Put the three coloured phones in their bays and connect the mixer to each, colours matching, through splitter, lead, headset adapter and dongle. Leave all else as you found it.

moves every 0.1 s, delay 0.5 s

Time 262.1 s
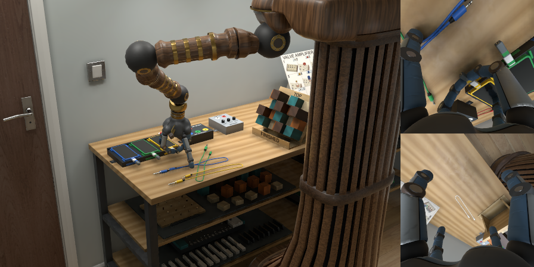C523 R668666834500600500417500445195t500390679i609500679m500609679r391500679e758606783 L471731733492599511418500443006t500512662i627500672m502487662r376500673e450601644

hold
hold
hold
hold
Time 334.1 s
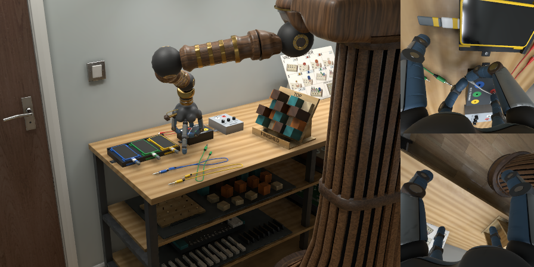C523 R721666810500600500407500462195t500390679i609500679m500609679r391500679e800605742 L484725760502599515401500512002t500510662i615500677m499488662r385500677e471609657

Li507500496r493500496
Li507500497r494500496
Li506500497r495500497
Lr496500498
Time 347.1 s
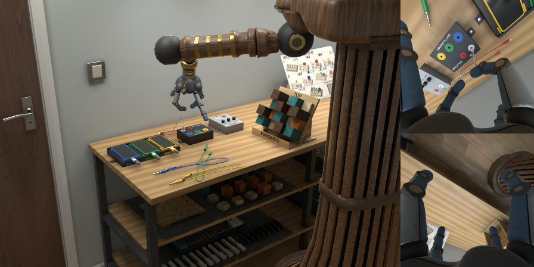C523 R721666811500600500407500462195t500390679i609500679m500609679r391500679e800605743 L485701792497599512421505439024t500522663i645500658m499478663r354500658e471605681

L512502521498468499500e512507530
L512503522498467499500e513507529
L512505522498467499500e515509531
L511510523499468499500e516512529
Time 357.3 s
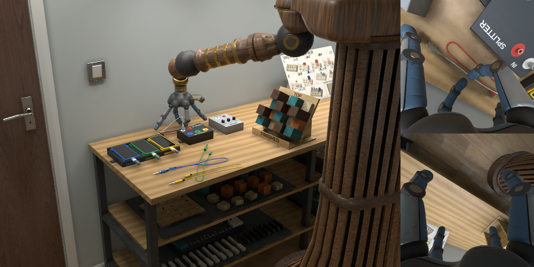C523 R721666810500600500407500462195t500390679i609500679m500609679r391500679e800605742 L475731813500600500549500413014t500517663i636500666m500484662r358500661e488626715

Li505500496
Li505500496r498500498
Li505500496
L501497499i504500496
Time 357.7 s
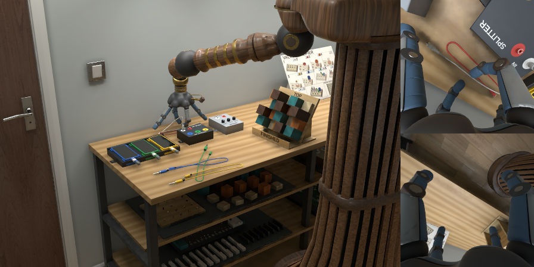C523 R721666810500600500407500462195t500390679i609500679m500609679r391500679e800605742 L475731813500600500549500413023t500521663i638500665m500479663r355500658e488626715

L502494500i503500497
L507491505i504500497
L514490510500499500500
L522492515500497500500i503500497
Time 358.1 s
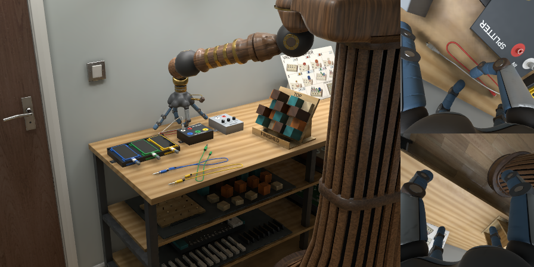C523 R721666810500600500407500462195t500390679i609500679m500609679r391500679e800605742 L475731813500600500549500413023t500521663i642500661m500479663r356500659e488626715

L526494518500497500500e511498520
L527497518500498500500e512498520
L524499515500498500500e512501518
L518501510e510502513
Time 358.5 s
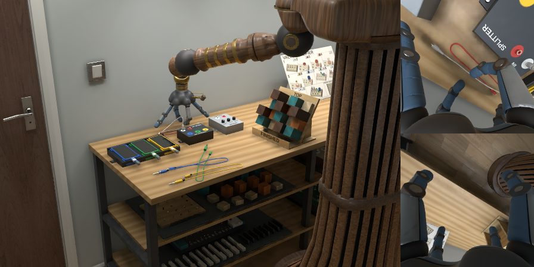C523 R721666810500600500407500462195t500390679i609500679m500609679r391500679e800605742 L477728815500600500549500413023t500521663i644500659m500479663r356500659e488625715

L511500506
L505499502
hold
hold
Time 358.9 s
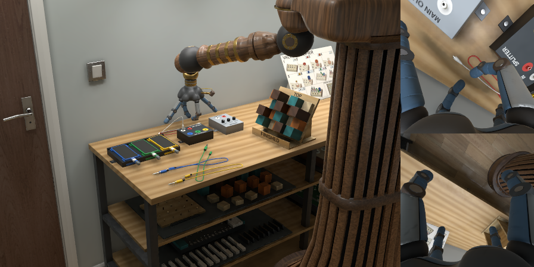C523 R721666811500600500407500462195t500390679i609500679m500609679r391500679e800605742 L488727823500600500552500415023t500521663i646500658m500479663r356500659e491624722

hold
hold
hold
hold
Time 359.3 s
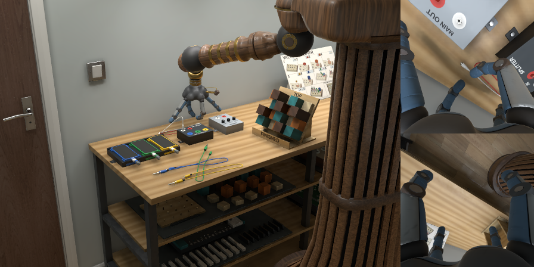C523 R721666810500600500407500462195t500390679i609500679m500609679r391500679e800605742 L493727826500600500553500415023t500521663i646500658m500479663r356500659e494624726

L504504501
L508509503501502499500
L509512504
L507513503500502500500
L504514501
L501514499
L500510499
L499506499
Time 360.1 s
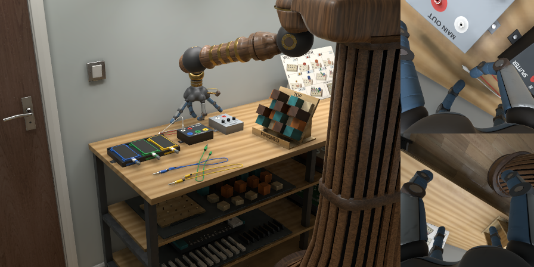C523 R721666810500600500407500462195t500390679i609500679m500609679r391500679e800606742 L495729827501600500552500415023t500521663i646500658m500479663r356500659e495626727

hold
hold
hold
L500501498
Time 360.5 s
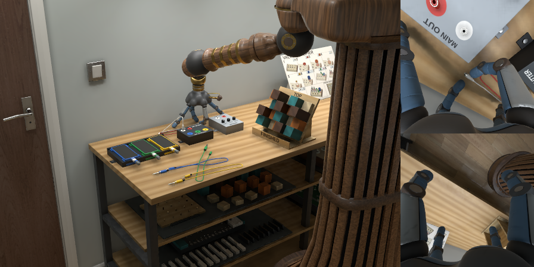C523 R721666811500600500407500462195t500390679i609500679m500609679r391500679e800606742 L497735828501600500550499414023t500521663i646500658m500479663r356500659e498630729

Lt500497500m500502500r498500498
L500502499t500495500m500504500
hold
Lt500496501m500504501
Lt500496501m500504501
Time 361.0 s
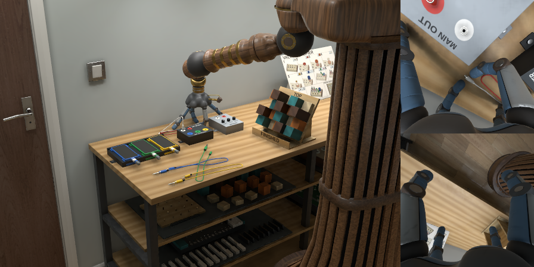C523 R721666810500600500407500462195t500390679i609500679m500609679r391500679e800606742 L497737828500600500550500414023t500521662i646500658m500479662r356500659e499631729

L500502498t500496501m500504501
Lt500496501m500504501
Lt500496501m500504501
Lt500497498i498500502m500505497r499500499
Lt500493495i492500506m500511492r502500502
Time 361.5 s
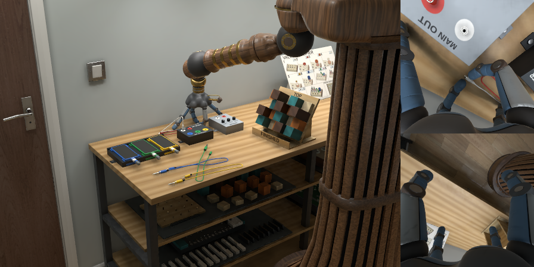C523 R721666810500600500407500462195t500390679i609500679m500609679r391500679e800606742 L497737828500600500550500414013t500516662i646500658m500483662r356500659e499631730

Lt500492494m500513491r506500505
Lt500495497i492500506m500508495r507500506
Lt500497499i494500505m500505498r506500505
Li495500504r504500503
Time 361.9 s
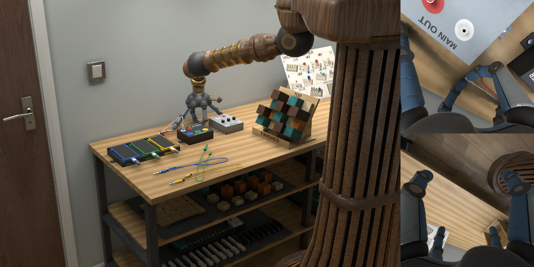C523 R721666810500600500407500462195t500390679i609500679m500609679r391500679e800606742 L497737828500600500550500414005t500511663i646500658m500487663r356500660e499631729

L500502498
Lr502500502
hold
hold
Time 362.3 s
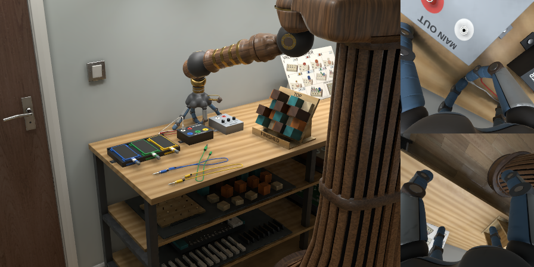C523 R721666810500600500407500462195t500390679i609500679m500609679r391500679e800606742 L497737828500600500551500414003t500510662i639500663m500488662r358500661e499631730

L501501499
L501499499
L500495498
L500489498
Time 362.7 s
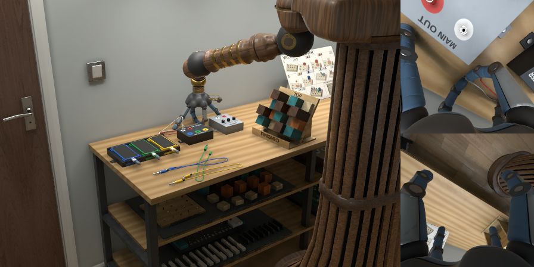C523 R721666810500600500407500462195t500390679i609500679m500609679r391500679e800606742 L497737828500600500550500414003t500510663i637500665m500487663r359500662e499631729

L502482499500498500500t500496497m500506496
L505477502500496500500i496500503m500507495r501500501
L514474506499490501500i492500505r504500503
L524473511497484501500t500495496i492500505m500508494r506500504e510485520
L534476516496479502500t500494496i492500505m500509494r506500504e518486529
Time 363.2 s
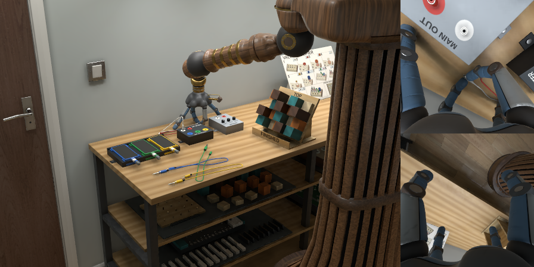C523 R721666811500600500407500462195t500390679i609500679m500609679r391500679e800606742 L497736828500600500550500414003t500510663i635500666m500488663r361500663e498630729

L542480519495475503500t500494495i492500505m500510493r505500503e526489534
L548486519495473503500t500493495m500511492r506500504
L547490519496474503500t500493494i497500502m500512491r506500503
L541498514496478503500t500492494
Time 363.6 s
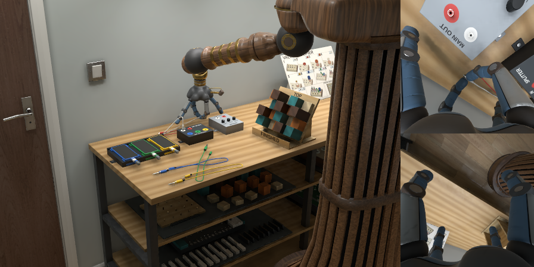C523 R721666810500600500407500462195t500390679i609500679m500609679r391500679e800605742 L500727829499600500557500418003t500510663i631500669m500488663r363500666e497626729

L531503509497483503500t500492493i501500499m500513490r503500501
L518507505499490502500t500491493m500514490r505500502e521503515
L508510501m500515489r506500503e513504509
L502511499t500491492i497500501m500515488r506500503e509506505
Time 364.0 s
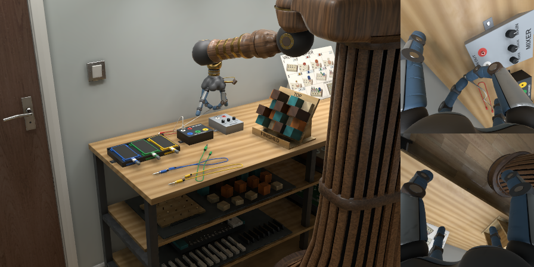C523 R721666811500600500407500462195t500390679i609500679m500609679r391500679e800605742 L518718837497600492583498445002t500510663i621500675m500488663r370500670e506621742

L500511498t500493495i495500502m500511492r505500503
L500508499t500496497i495500502m500507495r504500502
L500505499500499500500
hold
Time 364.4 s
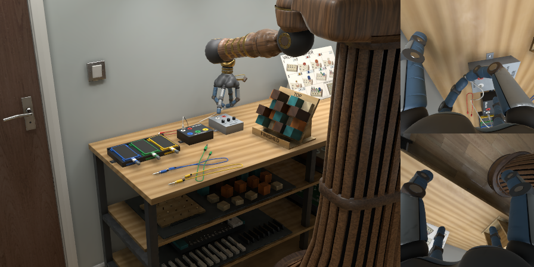C523 R721666811500600500407500462195t500390679i609500679m500609679r391500679e800605742 L532719842495599486595500469002t500510663i621500675m500488663r377500673e518622752

hold
hold
hold
hold
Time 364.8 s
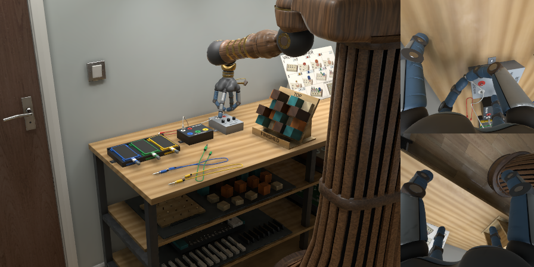C523 R721666810500600500407500462195t500390679i609500679m500609679r391500679e800605742 L533724842496599486595500469002t500510663i617500676m500488663r383500677e520625752

Lt500497497i501500500m500505496r498500499
Lt500497498i505500498m500504497r495500497
Lt500498498i508500496r491500496
Li510500495r490500495
Li509500495m500503497r491500495
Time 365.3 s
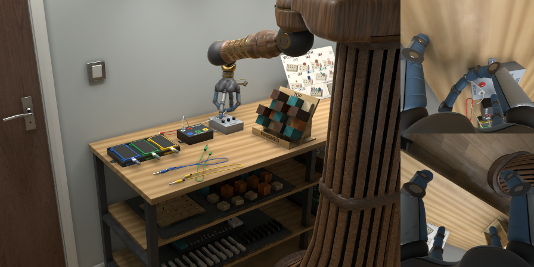C523 R721666810500600500407500462195t500390679i609500679m500609679r391500679e800605742 L533725842496599486595500470002t500510663i616500677m500488663r384500677e520625752

Li507500496r494500496
hold
hold
L499501499
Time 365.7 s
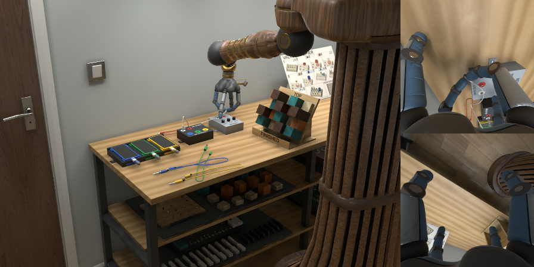C523 R721666811500600500407500462195t500390679i609500679m500609679r391500679e800605742 L533725842496599486595500470003t500510663i622500674m500488663r377500674e520625752

L499503499i502500499m500503498r498500499
L500503498t500498499i502500498
L500503498i502500498r497500498
L499503498i502500498
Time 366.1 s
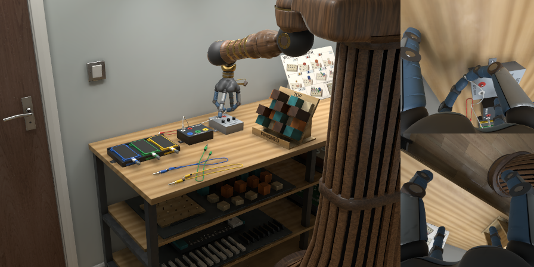C523 R721666810500600500407500462195t500390679i609500679m500609679r391500679e800605742 L533725842496599486595500470003t500510663i630500670m500488663r370500669e520625752

L499503498i503500498r498500498
L499504498m500503499r498500499
L500504498i502500499r498500499
L500503497i502500499
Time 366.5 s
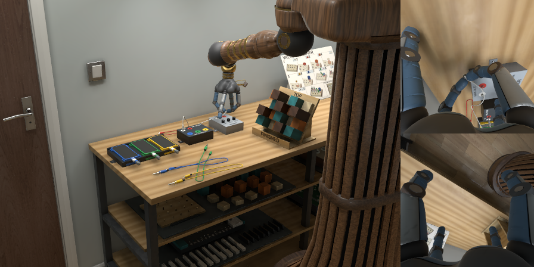C523 R721666811500600500407500462195t500390679i609500679m500609679r391500679e800605742 L533726842496599486595500470003t500510663i631500669m500488663r368500668e521626753

L500503497r499500499
L499503496t500499499
L499502496
L499501495
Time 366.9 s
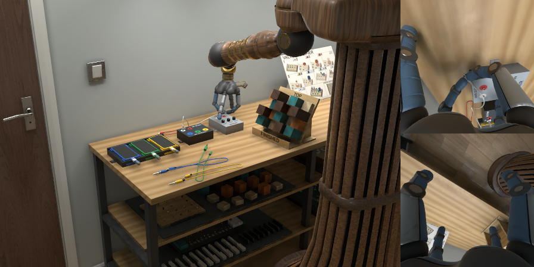C523 R721666810500600500407500462195t500390679i609500679m500609679r391500679e800605742 L532728842496599486595500470003t500510663i634500666m500487663r366500666e522627753

L499501494
L498501494m497504497
L498501494
hold
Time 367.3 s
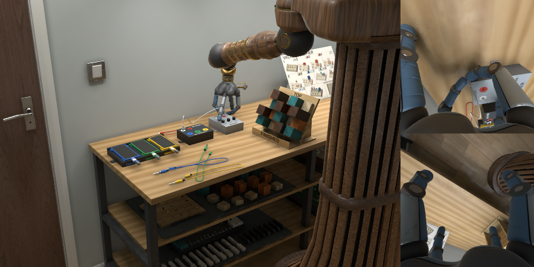C523 R721666811500600500407500462195t500390679i609500679m500609679r391500679e800605742 L532729842496599486595500470003t500510663i636500666m501487664r365500666e522628752

L500500496
hold
hold
hold
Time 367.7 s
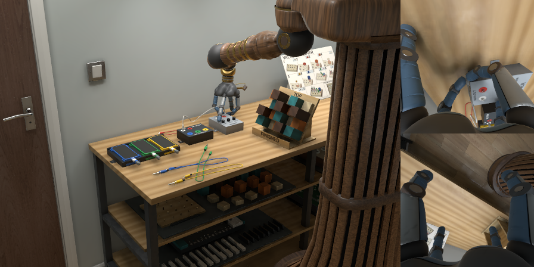C523 R721666811500600500407500462195t500390679i609500679m500609679r391500679e800605742 L532730841496599486595500470004t500510663i636500666m503486664r364500665e520628751

hold
hold
hold
hold
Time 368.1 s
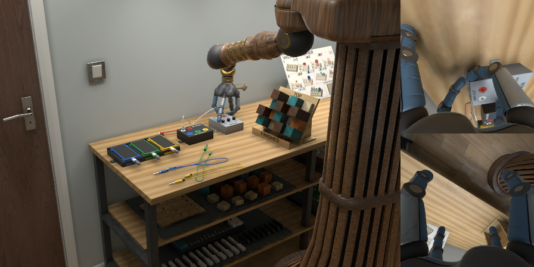C523 R721666811500600500407500462195t500390679i609500679m500609679r391500679e800605742 L532730840496599486595500470005t500510663i636500666m503485665r364500665e520628751

hold
hold
hold
hold
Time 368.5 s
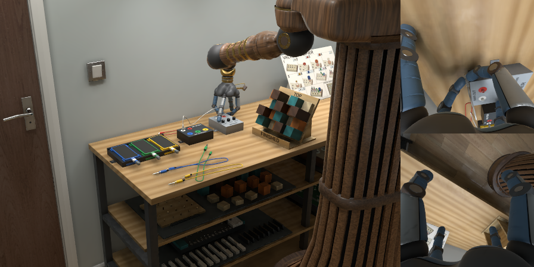C523 R721666811500600500407500462195t500390679i609500679m500609679r391500679e800605742 L532730840496599486595500470005t500510663i636500666m503485665r364500665e520628751

hold
hold
hold
Lt500496498m495512491
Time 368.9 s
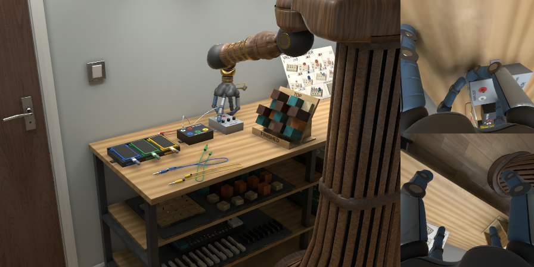C523 R721666811500600500407500462195t500390679i609500679m500609679r391500679e800605742 L532730840496599486595500470005t500510663i636500666m503485665r364500665e520628751

Lt500492494i497500502m495520484r503500502
L500499497t500487490i493500505m495527477r507500504
L500498498t500486489i492500505m495526477r508500505
L501497499i492500505r508500505
L502496500i492500505r507500505
L502493501t501487489i492500505r508500505
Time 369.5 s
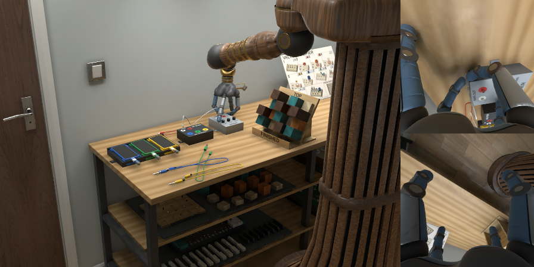C523 R721666811500600500407500462195t500390679i609500679m500609679r391500679e800605742 L532730840496599486595500470005t500510663i636500666m503485664r364500665e520628751

L502489501t501487489i493500504r508500505
L501484500r509500505e499491502
L499480498501500499500t501488490m498523480r508500504e494489500
L495480492502498496500t501489490i498500501m498522481e484493491
